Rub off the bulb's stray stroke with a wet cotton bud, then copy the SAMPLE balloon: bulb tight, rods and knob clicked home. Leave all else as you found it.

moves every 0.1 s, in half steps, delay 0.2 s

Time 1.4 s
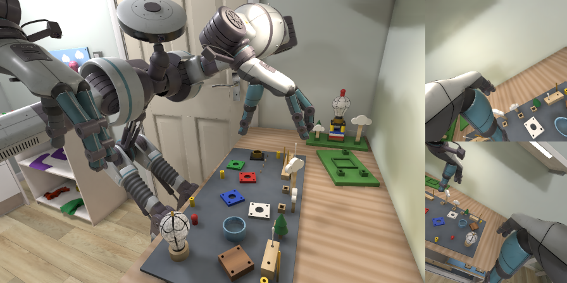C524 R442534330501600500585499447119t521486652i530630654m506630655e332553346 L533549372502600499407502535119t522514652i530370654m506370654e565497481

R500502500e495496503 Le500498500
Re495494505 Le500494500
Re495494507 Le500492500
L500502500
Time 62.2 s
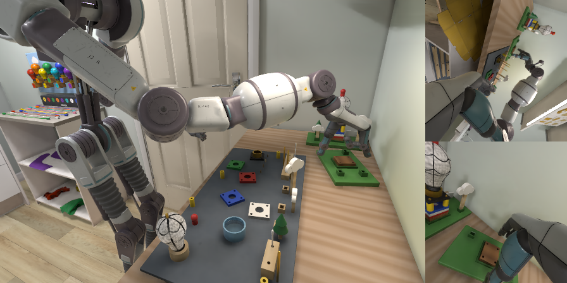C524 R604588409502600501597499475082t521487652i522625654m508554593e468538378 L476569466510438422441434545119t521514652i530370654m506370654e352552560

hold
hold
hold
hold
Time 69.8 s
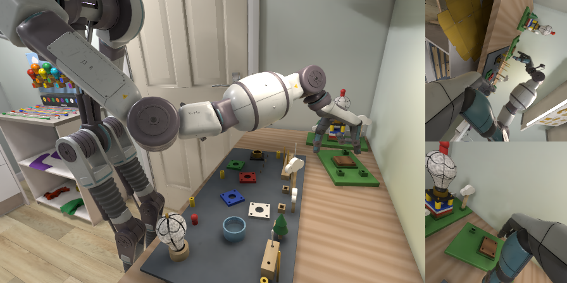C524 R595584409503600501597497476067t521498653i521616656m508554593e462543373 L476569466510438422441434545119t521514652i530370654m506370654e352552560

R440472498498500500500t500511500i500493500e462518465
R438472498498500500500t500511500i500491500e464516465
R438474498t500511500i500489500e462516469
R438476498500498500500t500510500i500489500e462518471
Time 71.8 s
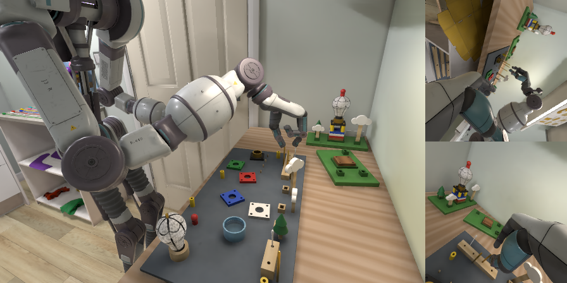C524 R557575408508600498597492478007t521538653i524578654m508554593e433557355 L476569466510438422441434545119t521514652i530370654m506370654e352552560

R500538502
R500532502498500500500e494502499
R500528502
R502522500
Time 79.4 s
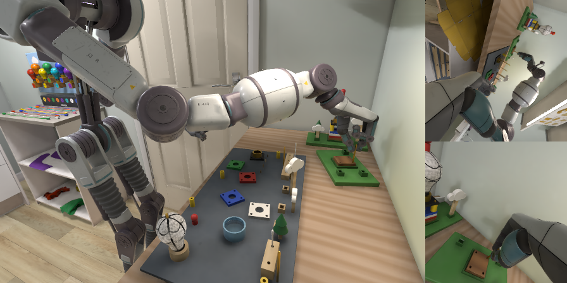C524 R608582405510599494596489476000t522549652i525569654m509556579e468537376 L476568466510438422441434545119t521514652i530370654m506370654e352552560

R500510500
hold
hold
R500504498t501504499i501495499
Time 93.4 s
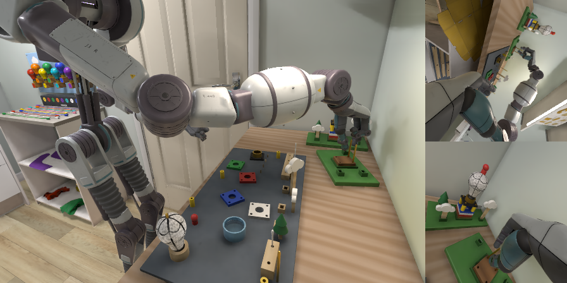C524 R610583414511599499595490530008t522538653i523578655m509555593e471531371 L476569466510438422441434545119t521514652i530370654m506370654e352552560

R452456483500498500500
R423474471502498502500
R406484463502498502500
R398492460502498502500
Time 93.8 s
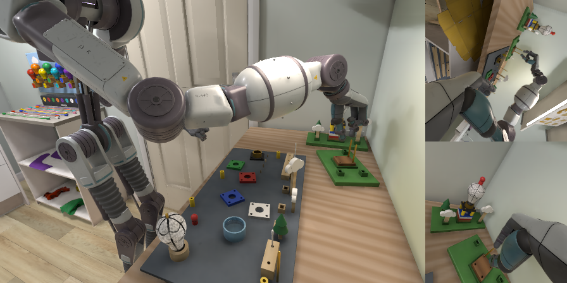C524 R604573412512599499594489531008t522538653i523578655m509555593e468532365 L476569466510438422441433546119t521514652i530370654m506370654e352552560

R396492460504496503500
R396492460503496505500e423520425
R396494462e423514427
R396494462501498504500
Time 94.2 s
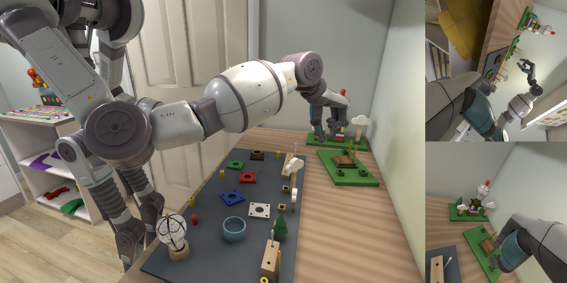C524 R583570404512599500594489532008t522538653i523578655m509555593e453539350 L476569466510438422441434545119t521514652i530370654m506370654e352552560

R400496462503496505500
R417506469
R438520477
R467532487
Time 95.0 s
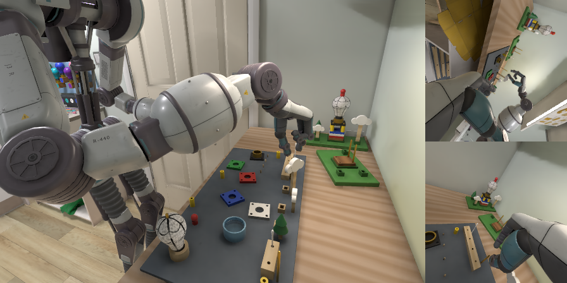C524 R556575394509600502593491534008t522538653i523578655m509555593e428544331 L476569466510438422441433545119t521514652i530370654m506370654e352552560

hold
hold
hold
R500516502
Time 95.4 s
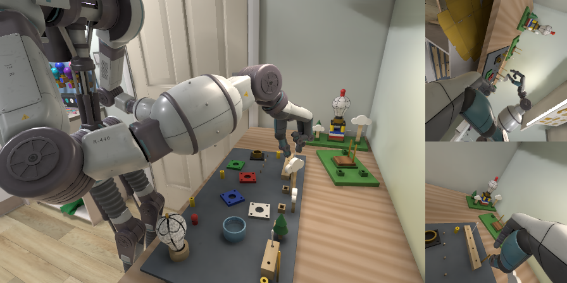C524 R556575394509600502593491534008t522538653i523578655m509555593e427544331 L476568466510438422441434545119t521514652i530370654m506370654e352552560

R500530502502500502500
R498538502
R500534500
R500530502
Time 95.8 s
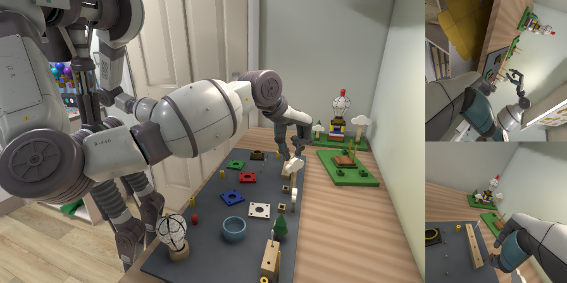C524 R556579394508600503594492534008t522538653i523578655m509555593e427545332 L476569466510438422441433545119t521514652i530370654m506370654e352552560

R500522502
R500512500
hold
R500500500
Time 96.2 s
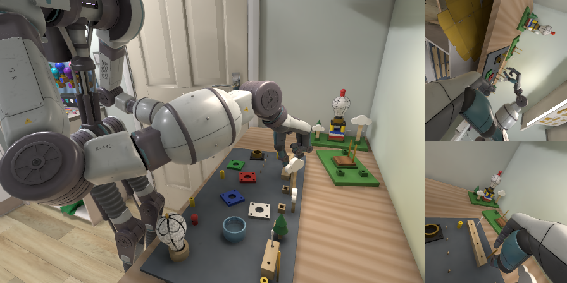C524 R556584395508600503594492534008t522538653i523578655m509555593e426547333 L476568466510438422441434545119t521514652i530370654m506370654e352552560

hold
Rt500503500i501497500
Rt500506500i501494500
hold
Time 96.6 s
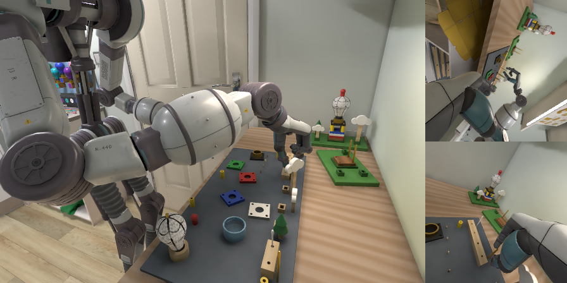C524 R556585395508600503594492534008t522538653i523578655m509555593e426547333 L476569466510438422441434545119t521514652i530370654m506370654e352552560

Rt499506500i500494500
Rt499505500i500494500
Rt500505500i501494500
Rt500505500i501494500
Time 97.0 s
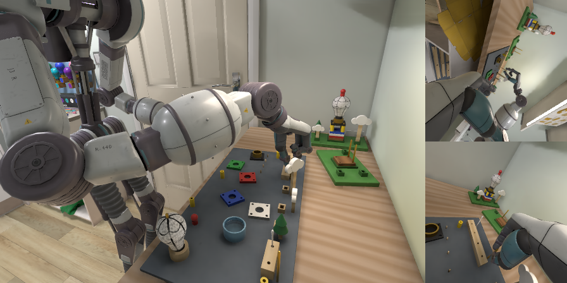C524 R556585395508600503594492534000t521544654i524571655m509555593e426547333 L476569466510438422441434545119t521514652i530370654m506370654e352552560

Rt501502499i501497499
Rt501506498i501494498m500500498
Rt501508497i501492497m500499496
hold
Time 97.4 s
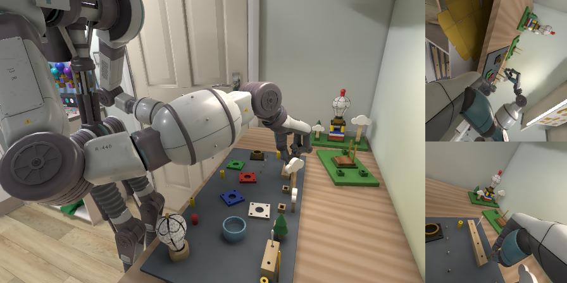C524 R556584395508600503594492534000t521546654i525568656m509555593e426547333 L476569466510438422441434545119t521514652i530370654m506370654e352552560

Ri501492497m500500496
Rt501508498m500500496
Rm500500496
Rm500500496
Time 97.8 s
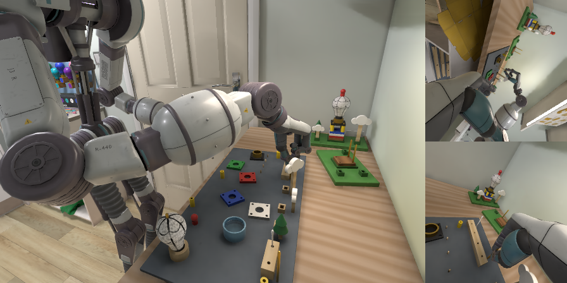C524 R556585395508600503594492534000t521547653i525567655m509554588e426547333 L476569466510438422441434545119t521514652i530370654m506370654e352552560

R500496500
R500474500m500500496
R506452503
R528446514500496500500m500500496
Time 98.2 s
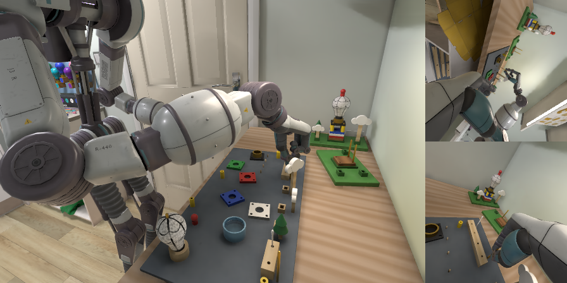C524 R555584395508600503594492534000t521547653i525568655m509554584e426547333 L476569466510438422441434545119t521514652i530370654m506370654e352552560

R555456526500490500500
R582470537500488500500m500501498
R597480543500486500500
R602486548500486500500
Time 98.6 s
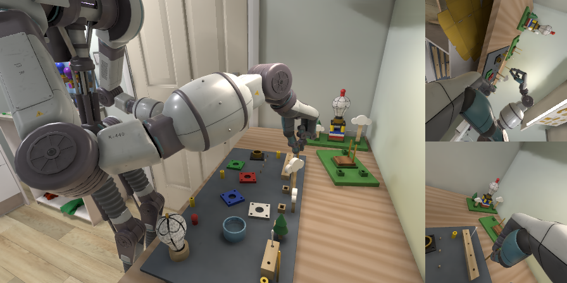C524 R563574398508600503592491538000t521547653i525568655m509554579e433544335 L476568466510438422441434545119t521514652i530370654m506370654e352552560

R603484546500486500500
R602484548500486498500
R601488546500486498500
R585500540500488498500
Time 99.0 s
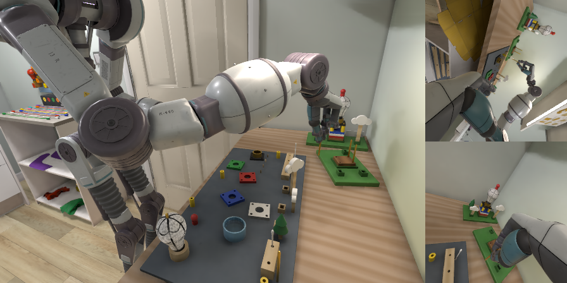C524 R584571408507600504588492547000t521547653i525568655m509555579e453537346 L476569466510438422441434546119t521514652i530370654m506370654e352553560

R565514529498490498500
R536528515
R514532504
R502522498
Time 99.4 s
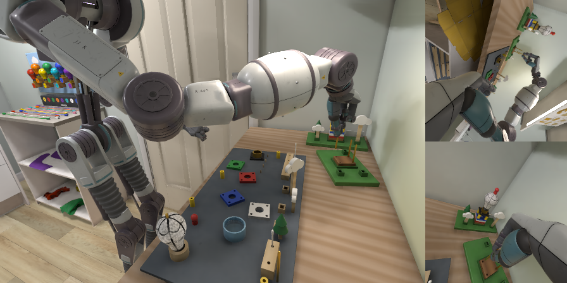C524 R600571415506600505583492555000t521547653i525568655m509555579e469529360 L476569466510438422441433546119t521514652i530370654m506370654e352552560

hold
R500500500
hold
hold
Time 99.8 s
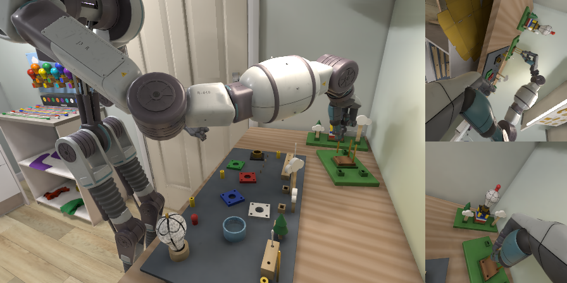C524 R601575415507600504583491555000t521547653i525568655m509555579e470529363 L476568466510438422441434545119t521514652i530370654m506370654e352552560

hold
hold
R498504500
R498508500502500498500
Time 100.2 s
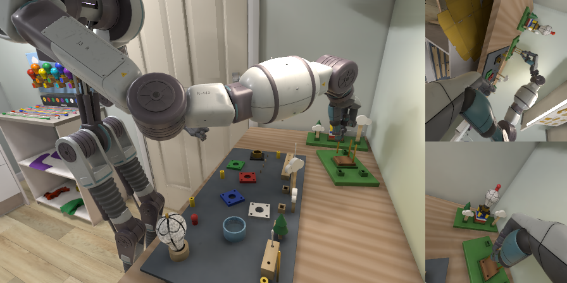C524 R601575415507600504583491555000t521547653i525568655m509555579e469529363 L476569466510438422441434545119t521514652i530370654m506370654e352552560

R498512500
R498512498500500498500
R500510500
R500510500500500498500
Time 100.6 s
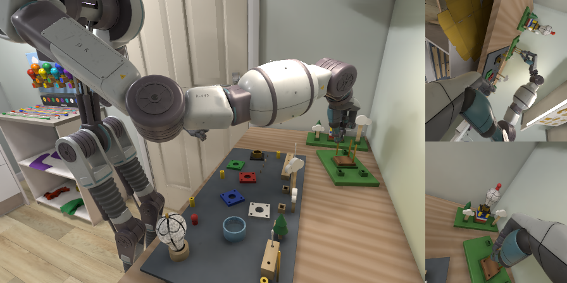C524 R601577415508600505583490554000t521547653i525568655m509555579e469530363 L476569466510438422441433545119t521514652i530370654m506370654e352552560

R500508500
R500506500
R500504500
R500506500
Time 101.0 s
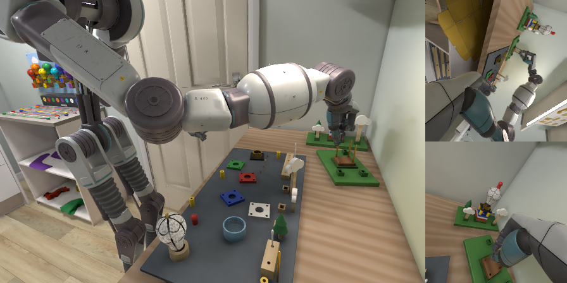C524 R601579415509599505583489555000t521547653i525568655m509555579e468532363 L476569466510438422441434545119t521514652i530370654m506370654e352552560

R500508500
R500508500
R500508500
R500510500
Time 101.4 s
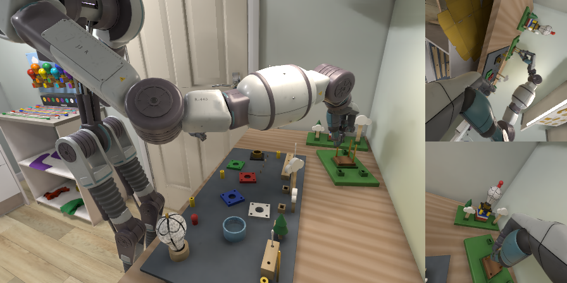C524 R601580415509599505583489555000t521547653i525568655m509555579e468532363 L476569466510438422441434545119t521514652i530370654m506370654e352552560

R500506500
hold
hold
hold
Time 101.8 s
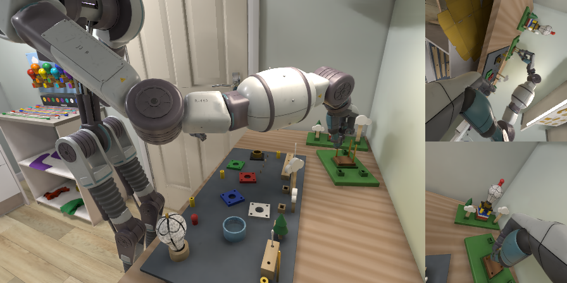C524 R601582415509599505583489555000t521547653i525568655m509555579e468532363 L476569466510438422441434545119t521514652i530370654m506370654e352552560

R500506500t502510497i501491498m500501500
R500510500t502511496i502489497
Rt502511496
hold
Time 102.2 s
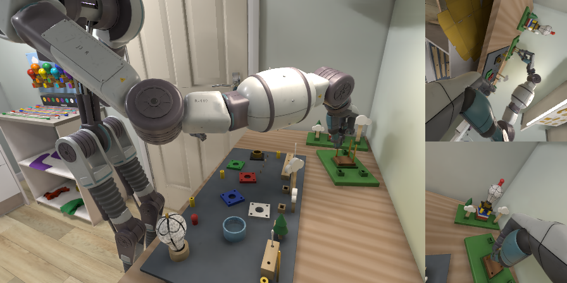C524 R601582415509599505583489554000t521548653i524568656m509556579e468532364 L476568466510438422441434545119t521514652i530370654m506370654e352552560

hold
R500504500t502508498i501491497
R500500500t500503499i500497499
Rt500499500i500501500
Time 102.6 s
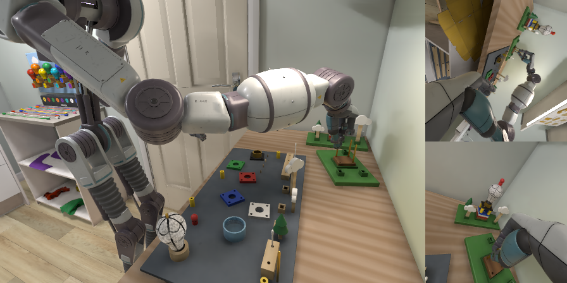C524 R601582415509599505583489554000t521548653i525568656m509556579e468532364 L476569466510438422441433545119t521514652i530370654m506370654e352552560

hold
Rt500499500i500501500
hold
Rt501497500i500503500
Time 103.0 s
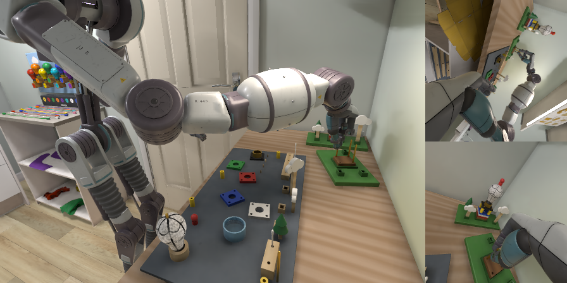C524 R601582415509599505583489554000t521546653i525569656m509556579e468533364 L476569466510438422441434545119t521514652i530370654m506370654e352552560

Rt501493500i499508499m500499504
Rt501491500i499510499m500498508
R500496500t500494500i499507499m500499505
R498476500i499503500m500497506
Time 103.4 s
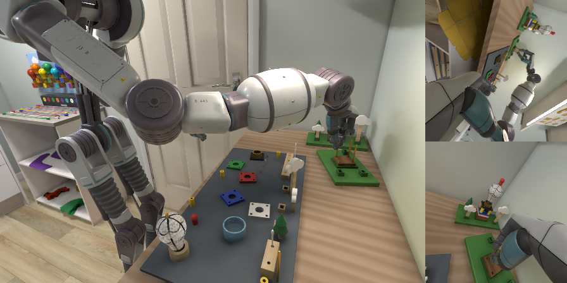C524 R601582415509599505583489555002t521542653i524574655m509555581e468532364 L476568466510438422441434545119t521514652i530370654m506370654e352552560

R497456495m500498505
R481452475e489488462
R464464451i500499500m500500503e472498442
R447480426500502502500m500501502
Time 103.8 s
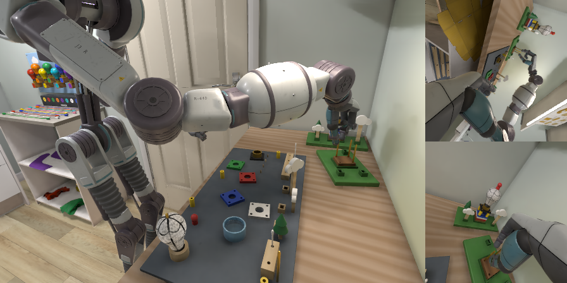C524 R600576415510599505583489555007t521538653i523579655m509552589e468532362 L476568466510438422441434546119t521514652i530370654m506370654e352553560

R437494417
R433496412m500501501
R435494412502502500500m500501502
R434496410500502502500
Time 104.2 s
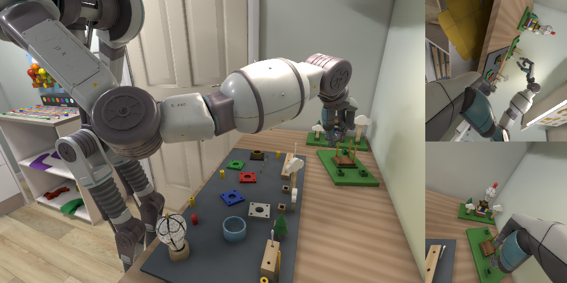C524 R589572400509599504584490554007t521538653i523578655m509553591e459533349 L476569466510438422441433545119t521514652i530370654m506370654e352552560

R432498410500502502500m500501501
R434496410500502502500
R433498412
R435494412500502502500
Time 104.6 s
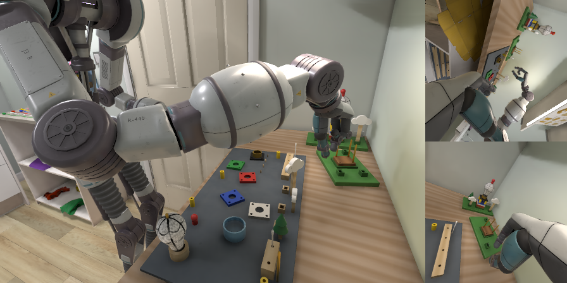C524 R575571381510599504585490552008t521538653i523578655m509554593e444535334 L476568466510438422441434545119t521514652i530370654m506370654e352552560

R435496412
R435496412502502502500
R435496412502502502500e429476444
R435496412500502502500
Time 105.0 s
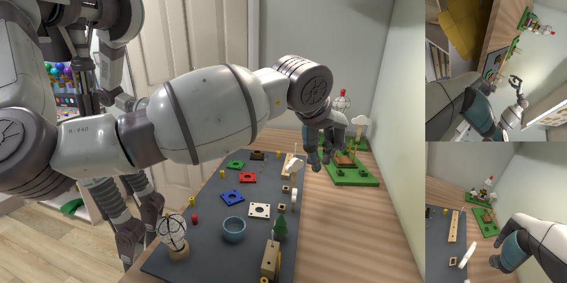C524 R561570363509600504585490551008t521538653i523578655m509554593e429534321 L476569466510438422441434545119t521514652i530370654m506370654e352552560

R435496412500502502500
R433498414
R433496412500502502500
R435496412
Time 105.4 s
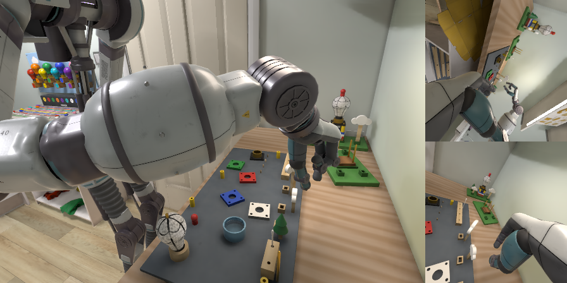C524 R548569345509600504586491550008t521538653i523578655m509554593e413529310 L476569466510438422441433545119t521514652i530370654m506370654e352552560

R435498412500502502500
R435496412
R437498415500502502500
R447508430
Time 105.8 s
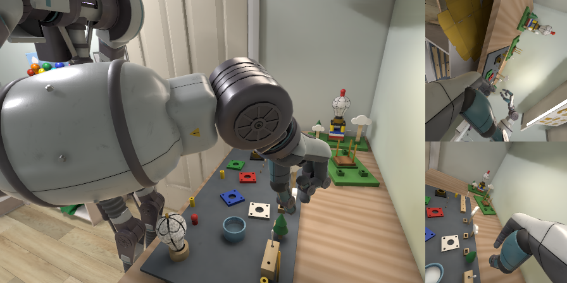C524 R534568327508600503587491549008t521538653i523578655m509554593e398523302 L476569466510438422441433545119t521514652i530370654m506370654e352552560

R463522448500502500500
R479532473
R493532489
R500522500
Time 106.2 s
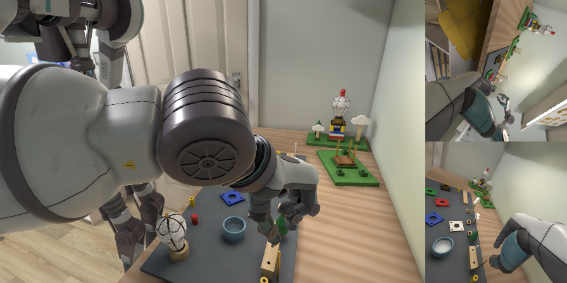C524 R524571314509600503587491548008t521538653i523578655m509554593e386517297 L476569466510438422441433545119t521514652i530370654m506370654e352552560

R500508502500500502500
hold
hold
hold
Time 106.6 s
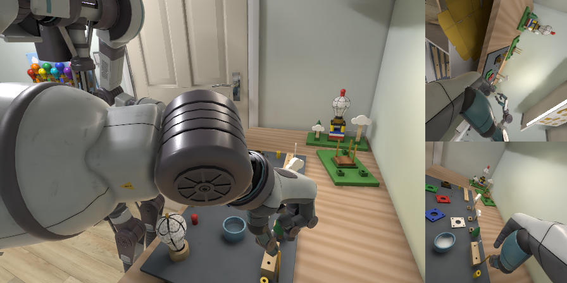C524 R523574313508600503587492548008t521538653i523578655m509554593e385518298 L476568466510438422441434545119t521514652i530370654m506370654e352552560

hold
R500516500
R500532500
R498540500502502500500
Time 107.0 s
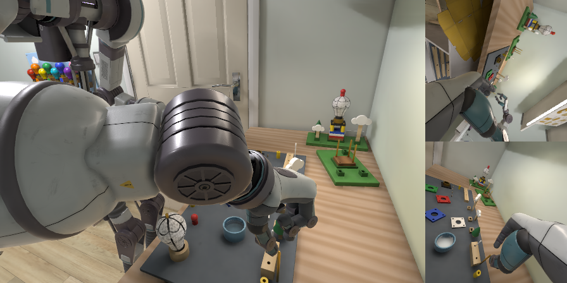C524 R523574313508600503587492548008t521538653i523578655m509554593e385518298 L476569466510438422441434545119t521514652i530370654m506370654e352552560

R500534498
R500528500
R500524502
R500514500
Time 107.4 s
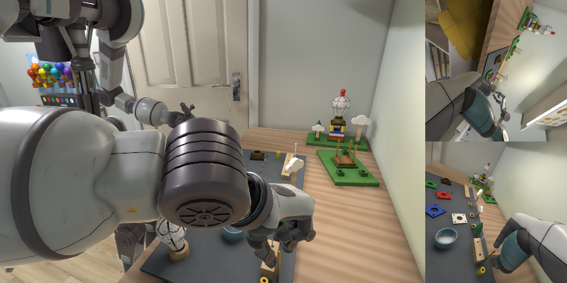C524 R523582313508600504588491547008t521538653i523578655m509554593e386521299 L476568466510438422441434545119t521514652i530370654m506370654e352552560

hold
hold
hold
Rt500503500i500497500
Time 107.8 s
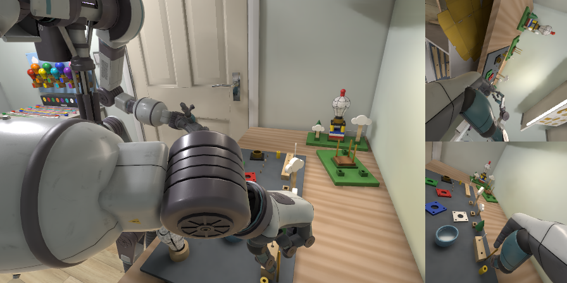C524 R523584313508600504588491547008t521538653i523578655m509554593e386522300 L476568466510438422441434545119t521514652i530370654m506370654e352552560

Rt500504500i501495500
Rt500504500i501495500
Rt500504500i501495500
Rt500504500i500495500
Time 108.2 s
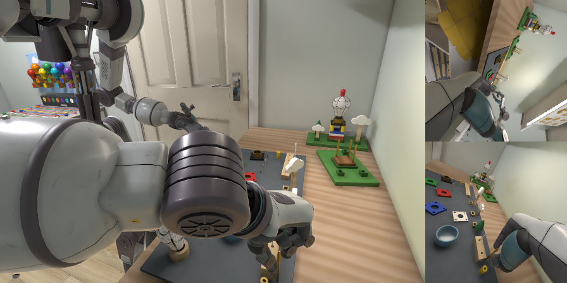C524 R523584313508600504588491547003t521540653i524575655m509554593e386522300 L476569466510438422441434545119t521514652i530370654m506370654e352552560

Rt500504500i500495500
Rt500504500i501495500
Rt500504500i501495500
Rt500501500i500498500
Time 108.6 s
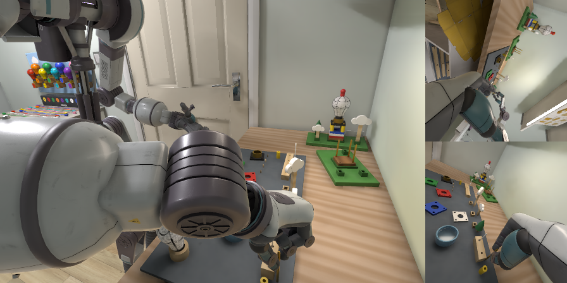C524 R523584313508600504588491547000t522545653i524569655m509554593e386522300 L476569466510438422441434545119t521514652i530370654m506370654e352552560

Rt500503499i500495498m500500498
Rt501506498i501493497m500499496
hold
Rt501508498i501493498m500500496
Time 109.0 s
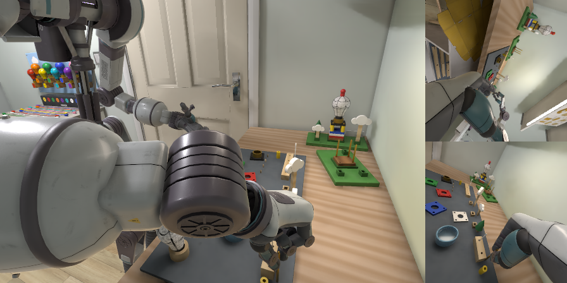C524 R523584313508600504588491547000t521545653i525567655m509554592e386522300 L476569466510438422441434545119t521514652i530370654m506370654e352552560

Rm500500496
Rm500500496
Rm500500496
hold
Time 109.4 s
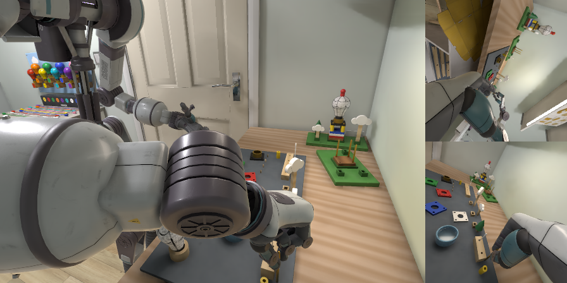C524 R523584313508600504588491547000t522547653i525567655m509554586e386522300 L476569466510438422441434545119t521514652i530370654m506370654e352552560

R500486500m500500496
R500462500
R509444511m500501497
R524446530
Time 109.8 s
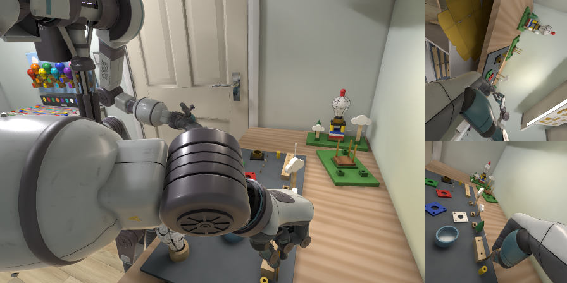C524 R523582313508600504588491547000t521547653i525567655m509554582e386522300 L476569466510438422441433545119t521514652i530370654m506370654e352552560

R545460555500498500500
R561478573m500501498
R571492586
R572496591500498500500e577528531
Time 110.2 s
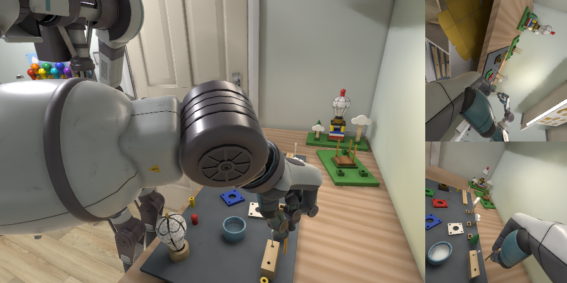C524 R529572321508600504588491547000t521547653i525567655m509555580e390521300 L476568466510438422441434545119t521514652i530370654m506370654e352552560

R573494589
R571494586
R571496588
R573496589
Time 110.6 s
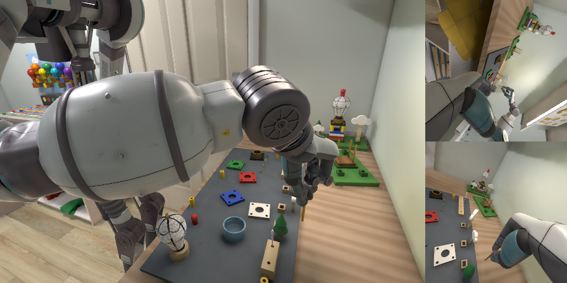C524 R544572339507600504587492548000t521547653i525567655m509556578e406527306 L476569466510438422441434546119t521514652i530370654m506370654e352553560

R573496589500498498500
R571494588
R571496588
R571494588498498500500
